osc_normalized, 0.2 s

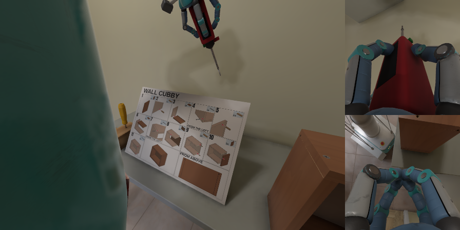R 538 -165 287, -34 45 -83, 92 -3 -40, 2, tips 0 -8 119, 3 0 120, 0 7 118, -6 0 119. L 439 421 461, 58 0 -81, -58 70 -41, 35, tips 0 25 122, 24 0 123, 0 -24 122, -24 0 122. Base. Head 60 25. Camera 123 79 385, 46 78 -42, 86 -51 0

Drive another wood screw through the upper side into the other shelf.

[0.004, 0.000, -0.002, 0.000, 0.000, 0.000, 0.91, 0.000, -0.066, 0.033, 0.096, 0.000, 0.065, 0.000, 0.095, 0.059, -0.096, 0.000, 0.058, -0.002, 0.008, -0.001, 0.000, 0.000, 0.000, 0.68, 0.000, 0.000, 0.000, 0.000, 0.000, 0.000, 0.000, 0.000, 0.000, 0.000, 0.000, 0.000, 0.021, 0.005, -0.020, 0.000, 0.000]
